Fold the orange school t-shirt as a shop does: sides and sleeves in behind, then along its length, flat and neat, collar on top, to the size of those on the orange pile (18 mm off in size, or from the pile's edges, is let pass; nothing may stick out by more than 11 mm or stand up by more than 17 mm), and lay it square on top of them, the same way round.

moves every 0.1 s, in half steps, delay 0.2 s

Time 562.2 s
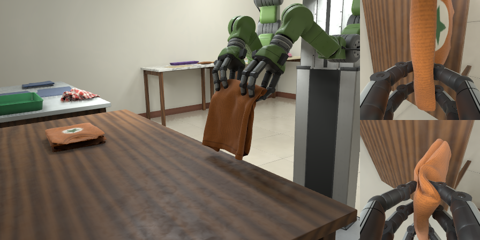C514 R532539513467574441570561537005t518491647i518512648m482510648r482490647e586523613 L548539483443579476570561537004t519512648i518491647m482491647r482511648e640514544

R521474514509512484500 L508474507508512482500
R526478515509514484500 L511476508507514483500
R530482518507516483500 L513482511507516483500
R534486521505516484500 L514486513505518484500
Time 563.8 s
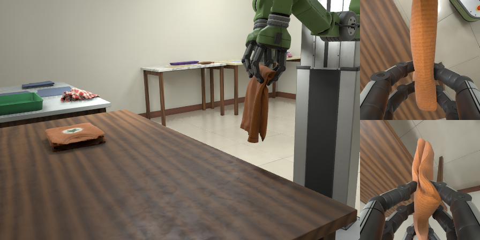C514 R562530529478591464597522496005t518491647i518512648m482510648r482490647e592516613 L560531495478597506597522496004t519512648i518492647m482491647r482511648e630496536

R529498516500514491500 L514500518501514493500
R526498515499512494500 L511498517499514494500
R525500514500512496500 L509498518499512494500
R523500513501512493500 L510500515499512494500
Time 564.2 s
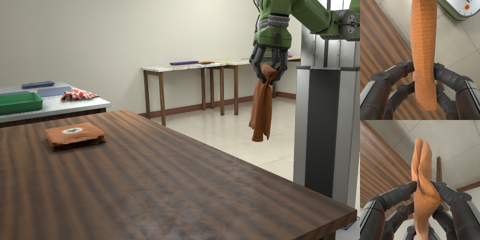C514 R568530532479592466598516485005t518491647i518511648m482510648r482490647e594517615 L563531499485598509597517485004t519512648i518492647m482491647r482511648e631494538

R522498511499510494500 L509500513499510494500
R519500510500508496500 L509500513500510496500
R516500509500508496500 L508498511498508496500
R515498508498508496500 L508498511498508496500
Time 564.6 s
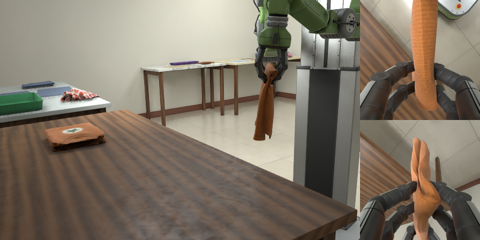C514 R573530534480592467597513477005t518491647i518511648m482510648r482490647e596517617 L565531502489599509597512477004t519512648i518492647m482491647r482511649e631493539

R515498508498506496500 L506498511500506496500
R513500507501506497500 L505498509500506496500
R507500505501506497500 L504498507
R507500505 L504500507499504498500
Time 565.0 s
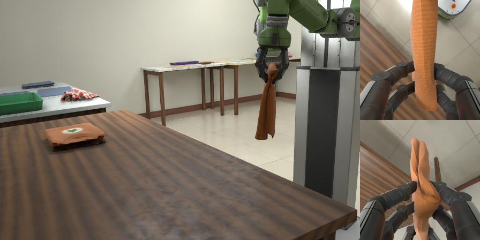C514 R576530536481593467595510472005t518491647i518511648m482510648r482490647e597517618 L566531504493599509596510472004t519512648i518492647m482491647r482511649e631493540

R507498505499502498500
L504498503
hold
hold
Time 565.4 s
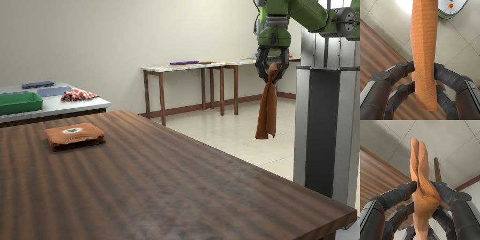C514 R577530536481593468595509469005t518491647i518511648m482510648r482490647e597517619 L567531505494599508595508470004t519512648i518492647m482491647r482511649e631492541

L501498502
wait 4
R502498504
hold
hold
hold
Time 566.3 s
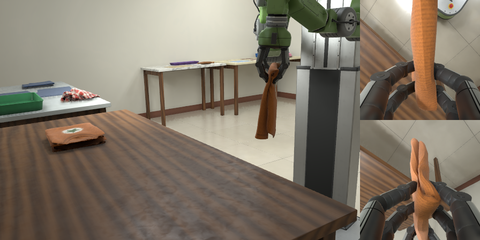C514 R578530537481593468595509470005t518491647i518511648m482510648r482490647e597517619 L567531505494599508595508470004t519512648i518492647m482491647r482511649e632492541

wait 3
B502501498
B507502494
B514504489
B519506485
R498502496 B525508481
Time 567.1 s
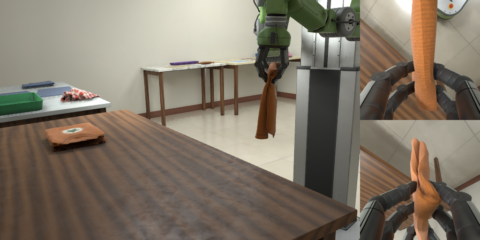C514 R577530537481593468595509469005t518491647i518511648m482510648r482490647e596517618 L566531505494599508595509469004t519512648i518492647m482491647r482511649e630492540

B530509476
B535510472
B539512469
B543513466
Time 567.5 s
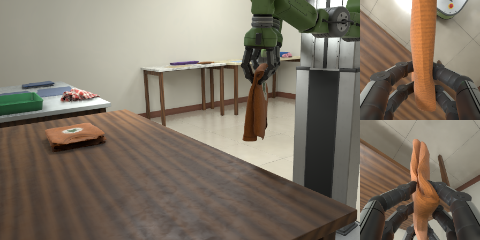C514 R568530532479593469593509464005t518491647i518511648m482510648r482490647e591517612 L556531501494599508593509465004t519512648i518492647m482491647r482511649e620492532

B547513462
B551514459
B553515458
B556516456
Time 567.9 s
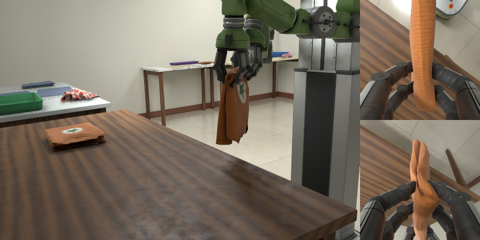C514 R548530524476593472588509454004t518491647i518511648m482510648r482490647e580517601 L532531494495599509588509454004t519512648i518492647m482491647r482511649e601492518

B558516455
B559516453
B559516453
B559517453
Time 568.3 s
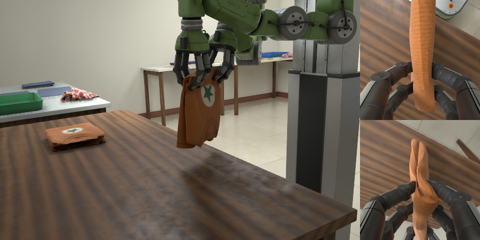C514 R522530516472593475581509442004t518491647i518511648m482510648r482490647e565517589 L502531489497599510581508443004t519512648i518492647m482491647r482511649e574492504

B558517453
B558516454
B556515456
B554515457
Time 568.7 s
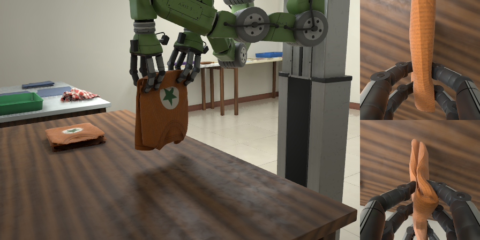C514 R497530513470593479573509433004t518491647i518511648m482510648r482490647e547517579 L474531489498599510574508433004t519512648i518492647m482491647r482511649e544492494

B551515459
B548514462
B544513465
B539511469
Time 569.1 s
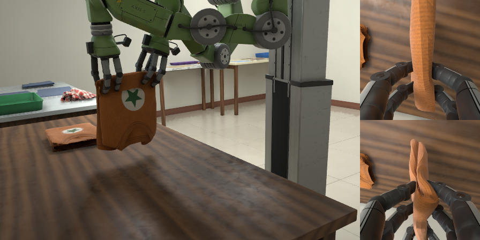C514 R471530513467593483564509423004t518491647i518511648m482510648r482490647e530517572 L444531492499599510564508423004t519512648i518492647m482491647r482511649e515492488

B535510472
B530509476
B525508480
B519506485
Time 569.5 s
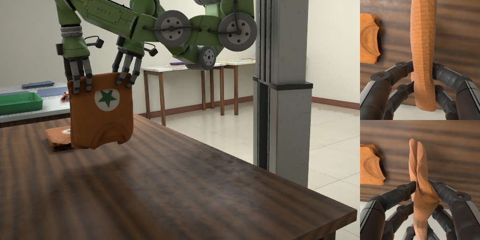C514 R451530516466593487555509417004t518491647i518511648m482510648r482490647e516517568 L422531498500599510556508417004t519512648i518492647m482492647r482511649e494492486

B514504489
B508503493
hold
hold
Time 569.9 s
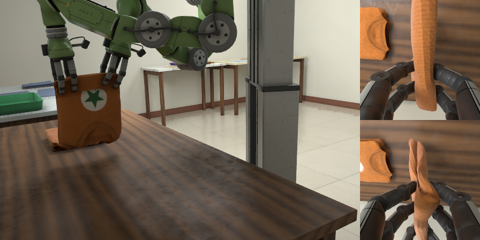C514 R439531518465593489550509414004t518491647i518511648m482510648r482490647e509517567 L410531502501599510550508414004t519512648i518492647m482492647r482511649e483492486

hold
hold
hold
hold
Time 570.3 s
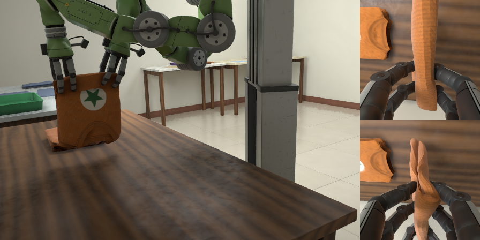C514 R439530519464593489550509414004t518491647i518511648m482510648r482490647e509517567 L410531502501599510550509414004t519512648i518492647m482492647r482511649e482492486

hold
hold
hold
hold
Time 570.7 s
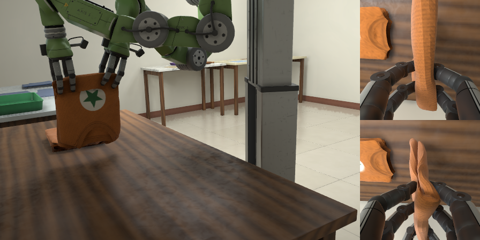C514 R439530519465593489550509414004t518491647i518511648m482510648r482490647e508517567 L409531502501599510550508414004t519512648i518492647m482492647r482511649e481492486

hold
hold
hold
hold
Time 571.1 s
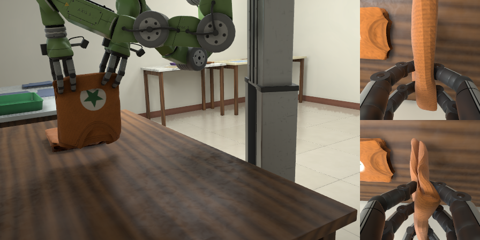C514 R439530519465593489550509414004t518491647i518511648m482510648r482490647e508517567 L409531502501599510550508414004t519512648i518492647m482492647r482511649e482492486

hold
hold
hold
hold
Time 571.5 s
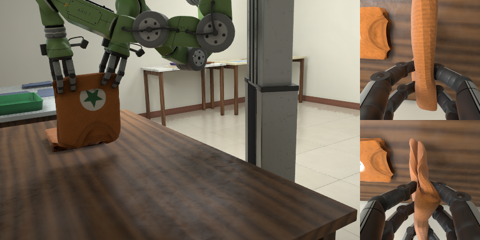C514 R439530519465593489550509414004t518491647i518511648m482510648r482490647e508517567 L409531502501599510550508414004t519512648i518492647m482492647r482511649e482492486

hold
hold
hold
hold
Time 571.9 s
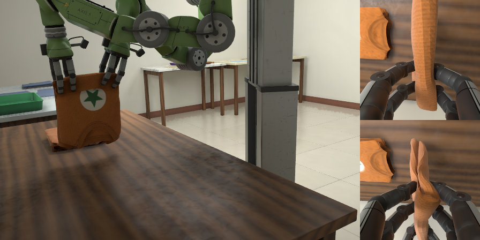C514 R439530519465593489550509414004t518491647i518511648m482510648r482490647e508517567 L409531502501599510550508414004t519512648i518492647m482492647r482511649e482492486

hold
R503500501 L503500501
R501502502 L503502501
R501504502 L501504502
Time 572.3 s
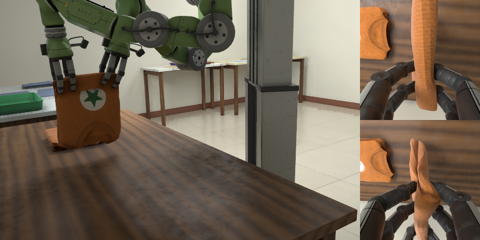C514 R439530519465593489550509414004t518491647i518511648m482510648r482490647e508517567 L409531502501599510550508414004t519512648i518492647m482492647r482511649e482492486

R501506502 L500506500
R500508500 L498508501
R498512501 L499510503
R497514504 L499514503
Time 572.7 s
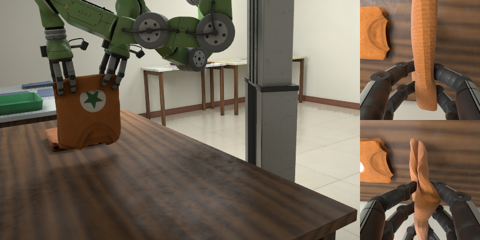C514 R439532519465593489550508414004t518491647i518511648m482510648r482490647e509518567 L409533502501599510550508414004t519512648i518492647m482492647r482511649e481493486

R498514505 L499516503
R497516506 L496516505
R495518507 L495516507
R494516510 L494516510
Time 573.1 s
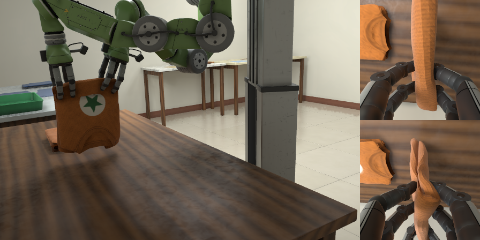C514 R438535519465593489550509414004t518491647i518511648m482510648r482490647e509520567 L408535503501599510550508414004t519512648i518492647m482492647r482511649e481495486

R491516514 L491514514
R489514517 L490512519
R489512522 L489512522
R488510524 L487510523
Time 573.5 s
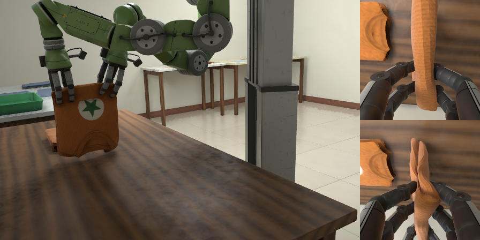C514 R435539522465593489550509414004t518491647i518511648m482510648r482490647e509522568 L406540505501599510550508414004t519512648i518492647m482492647r482511649e479497487

R486510525 L486508525
R486508525497500499500 L486508525498500501500
R487506527 L487508527
R487508527 L488506524497500499500
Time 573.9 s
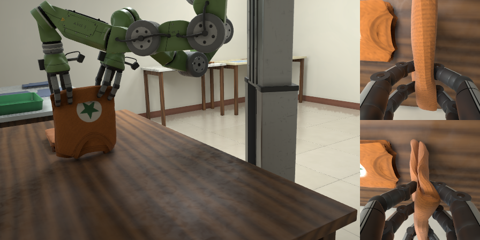C514 R432542526465593489550508414004t518491647i518511648m482510648r482490647e509523570 L403542510501599510550508414004t519512648i518492647m482492647r482511649e476498489

R488508524 L488506524
R491506521 L489506522
R492506518497500499500 L492506520500500500500
R493504517 L493504517
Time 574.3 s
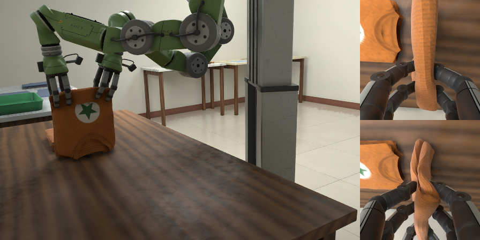C514 R429543532465593487550507414004t518491647i518511648m482510648r482490647e509524572 L400544515502600508550506414004t519512648i518492647m482492647r482511649e472497492

R493504517 L494502514498500501500
R495504512 L495502512
R496502509 L496502509
R498500505 L498500505
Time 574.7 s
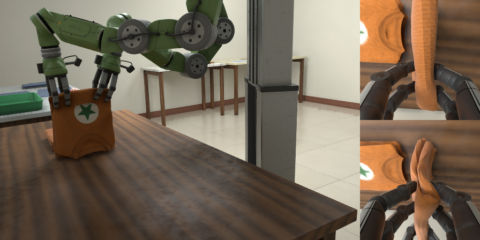C514 R427545536466593486550506414004t518491647i518511648m482510648r482490647e509525573 L398545519502600508550505414004t519512648i518492647m482492647r482511649e470496494

R500498504 L500500504
R501498502
hold
R502500499499500498500
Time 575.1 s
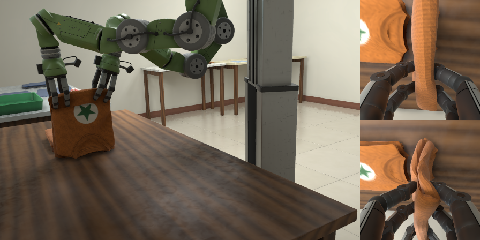C514 R426545537466593486550506414004t518491647i518511648m482510648r482490647e509525573 L397546521502600508550505414004t519512648i518492647m482492647r482511649e469496495

hold
R503498501 L502498499499500498500
hold
hold
